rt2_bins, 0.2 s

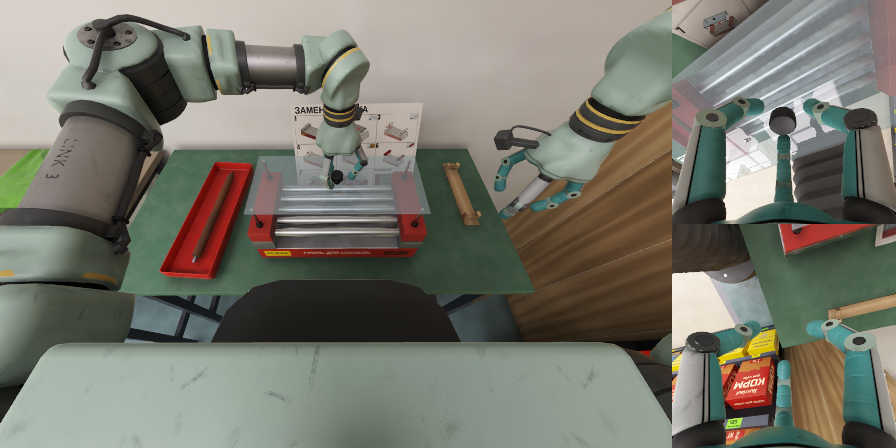R 357 -337 328, -1 1 -100, 71 -70 -1, 60, tips 0 -38 147, 33 19 147, -33 19 147. L 499 -7 252, -1 1 -100, 1 -100 -1, 53, tips 0 34 146, 30 -17 146, -30 -18 146. Base. Head 0 57. Camera 96 -2 658, 54 0 -84, 0 -100 0

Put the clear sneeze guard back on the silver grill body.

0 128 128 128 128 128 128 147 128 128 128 128 128 128 128 128 128 127 130 150 128 128 128 149 128 132 129 131 127 128 125 126 128 128 128 128 128 128
